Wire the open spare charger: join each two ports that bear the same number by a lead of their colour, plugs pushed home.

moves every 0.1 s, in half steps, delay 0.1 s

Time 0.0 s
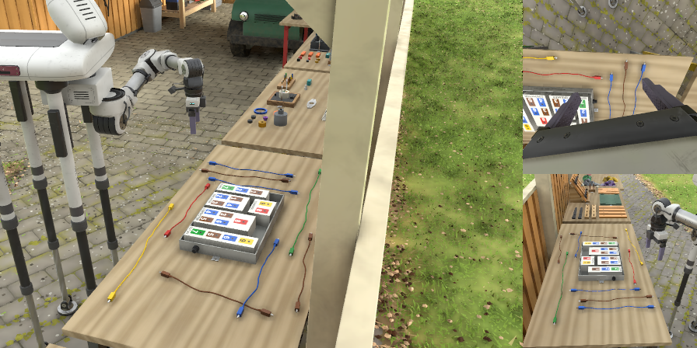C528 R441699704499600500500500600110e390657775

hold
R500494500
R500480500e500482500
R500464500e500464500
R500452500e500452500
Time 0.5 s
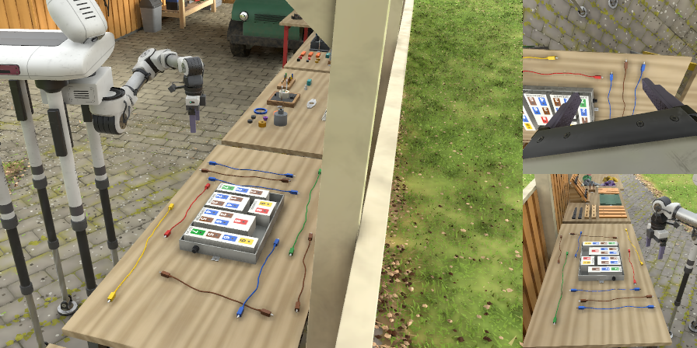C528 R441697704499600500500500600110e390656775

R500456500e500454500
R500464500e500462500
R500482500e500476500
Re500492500
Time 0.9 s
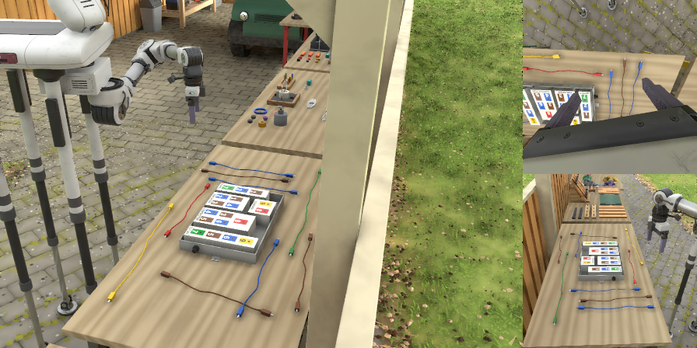C528 R441688704499600500500500600110e390647775

hold
hold
hold
hold
B501497497
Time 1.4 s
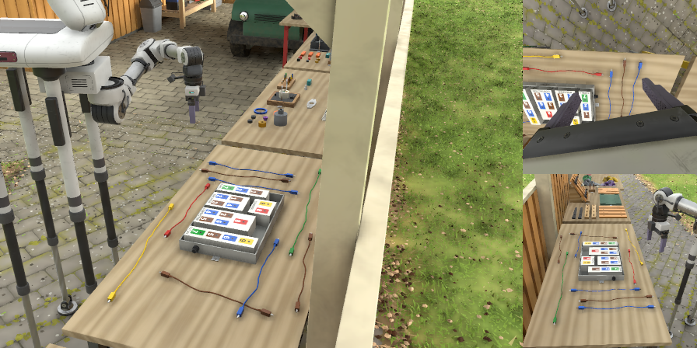C528 R441688704499600500500500600110e390646775

B504490491
B508482484
B512475478
B514469472
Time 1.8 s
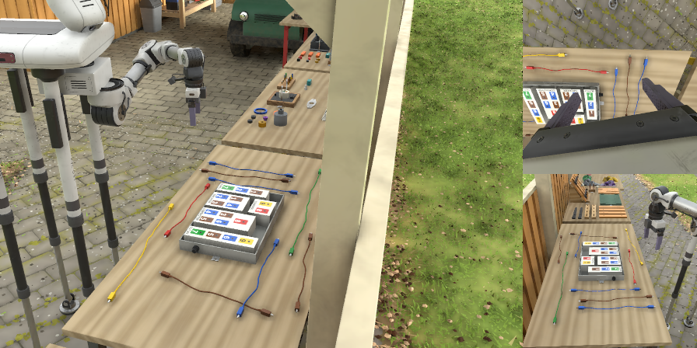C528 R443688695499600500503500600110e393646770

B516463468
B517459464
B518457462
B518457461
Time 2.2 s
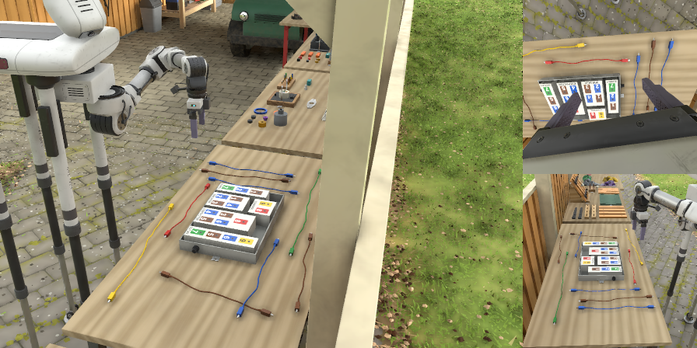C528 R449688667499600500512500599110e405646747

B518458463
B517461465
B515465469
B513470473
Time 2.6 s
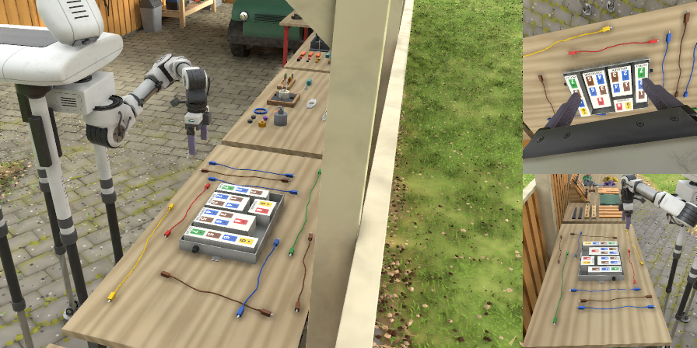C528 R452688635499600500522500598110e417646719

B510476479
B507484485
B503492493
hold
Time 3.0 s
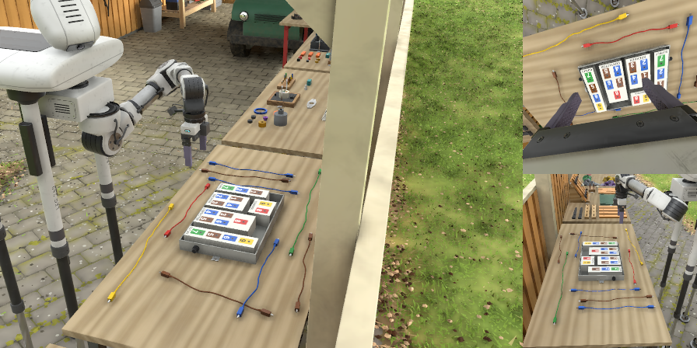C528 R453688618499600500527500596110e422646702

hold
hold
hold
R505504504500494500460
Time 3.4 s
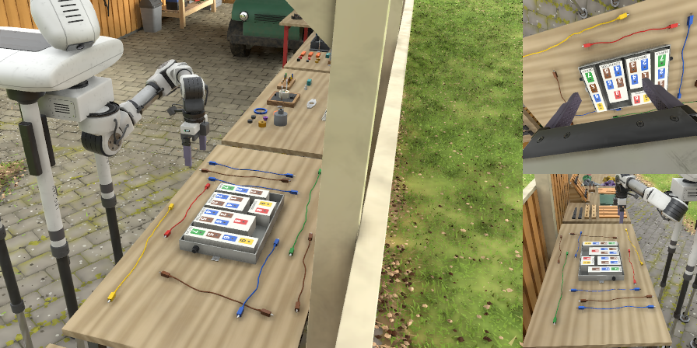C528 R452688618499600500527500596110e423646701

R511506510501488502460
R520512518500476504460
R528516523500468504500
R533520527500462504460
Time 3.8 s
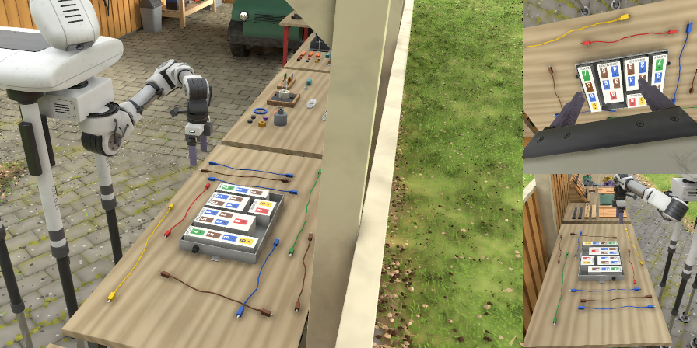C528 R455690621497600500516500599090e422646701

R534520529501460506460
R534520529500460507460
R534520529499460505460
R533520527499460505466e489496505
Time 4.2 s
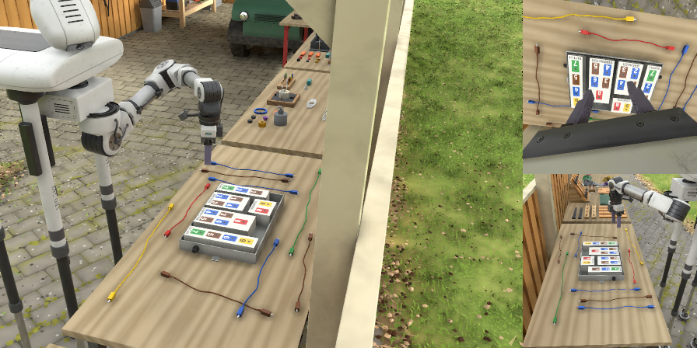C528 R462694626493600499489500599053e420646703

R533522527499458505500
R533522527499458505500
R533522527497460507500
R534520526497460507500
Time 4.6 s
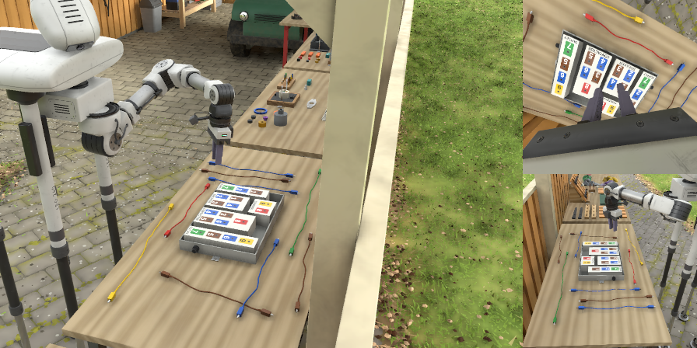C528 R468699632490599495461500592026e419647704

R534520526497460507500
R534522526496460505500
R534522526494460506500
R534522526494460506500
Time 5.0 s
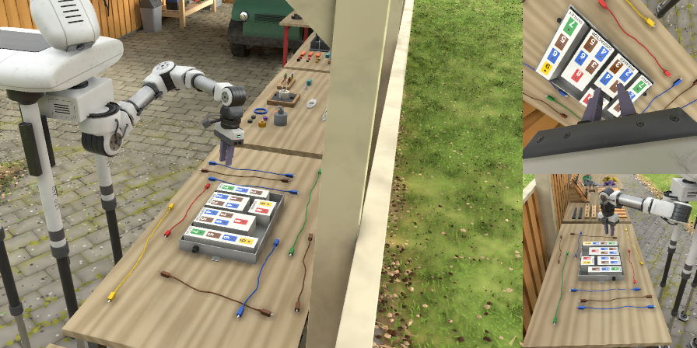C528 R475703637487599489437500577026e418649705

R533522524494460506500
R533524524493460504500
R533524524493460504500
R533522524492460502500
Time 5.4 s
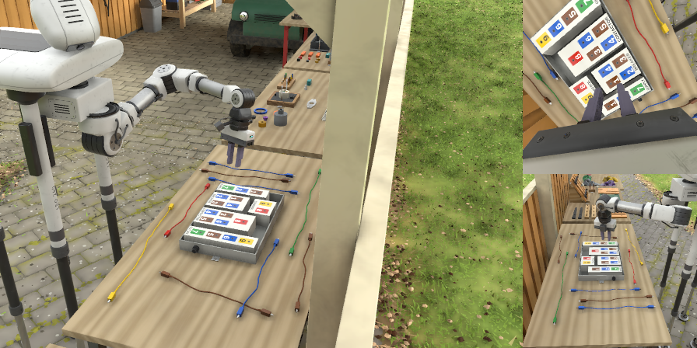C528 R482708642487597481418500557026e418652706

R533522524490460503500e495512508
R535524523490460503500e494514509
R535524523490462503500e495516508
R535524523489462502500e492520510
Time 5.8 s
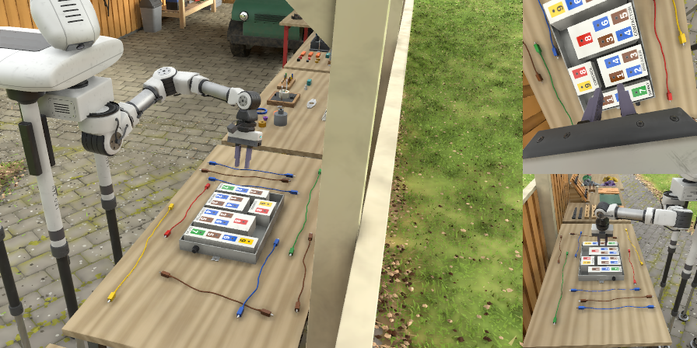C528 R489712646491596472405500532026e417655708

R535524523488460503500
R535524523487460501500
R535524523487462501500
R535524523487462498500
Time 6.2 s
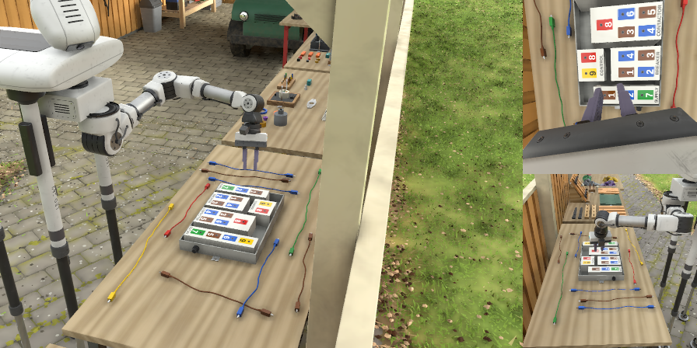C528 R496717651498593462400500505026e416659710

R536522525487460498500
R536522525486460497500
R536522525486462497500
R537522527488462496500
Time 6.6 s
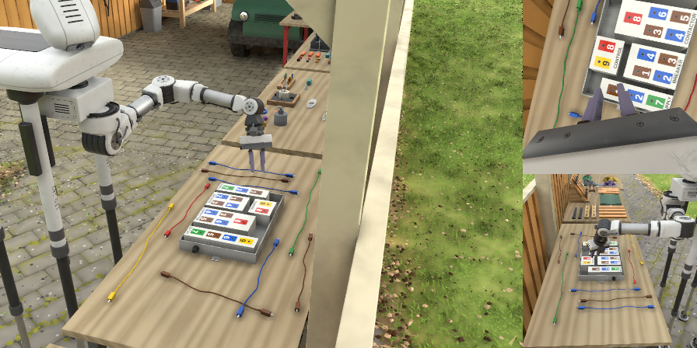C528 R503722656510589455403500477026e413664712

R539520525487462494500
R540518527487462494500
R540518527486462492500
R539520530488462491500
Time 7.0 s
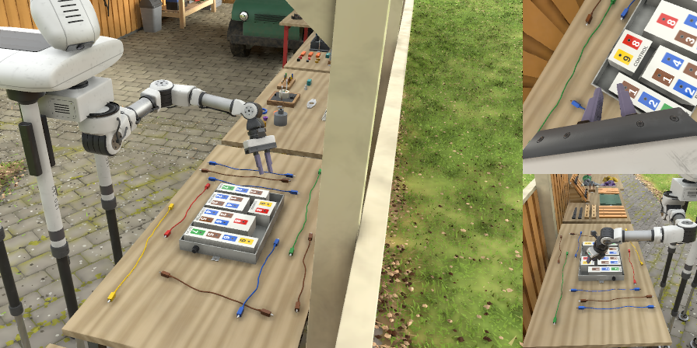C528 R511726661526584452412500453026e411669714

R539520530488462491500
R539518530487462489500
R540516532488462488500
R540516532490462487500
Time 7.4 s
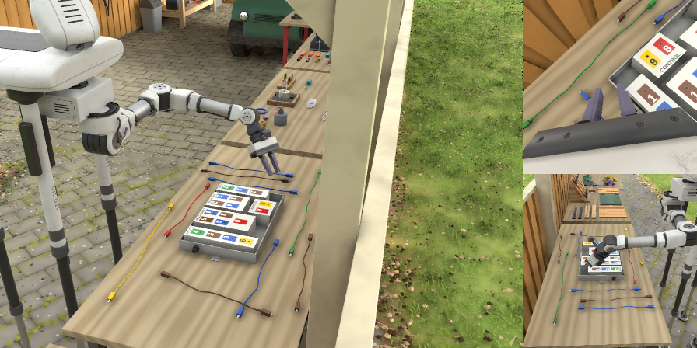C528 R519729667544577454428500431026e408673715

R540514532490462487500
R540516532492462486500
R540516534492462486500e499478498
R540518534493462485500e512464493
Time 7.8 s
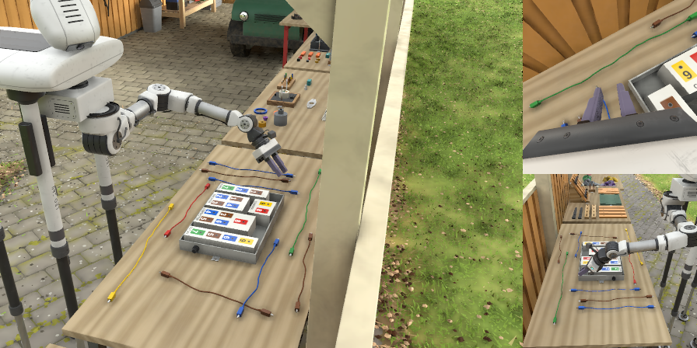C528 R527733674561570463448500414026e406674716

R540524532495462484500e522454486
R539542521496472486500e540468481
R533562512497482490500e548490478
R525562506498490497500
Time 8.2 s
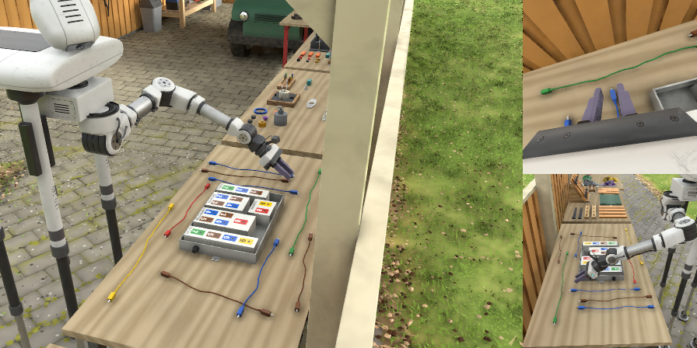C528 R535740679574562476469500405026e411667714

R513548502
R504526500
hold
hold
